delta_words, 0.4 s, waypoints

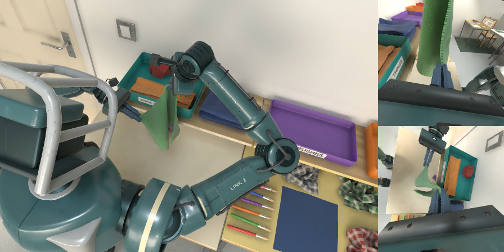R -12 579 589, -29 86 43, -8 -47 88, 3. L -129 775 614, 85 35 -39, -45 9 -89, 3. Base. Camera 1167, 5 80 60, 100 -7 0

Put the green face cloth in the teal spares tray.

R right 3 up 7 away 2 tipaway 1 cw 3 open 2 L left 21 up 27 away 12 tipaway 7 ccw 3 tipleft 5 close 1
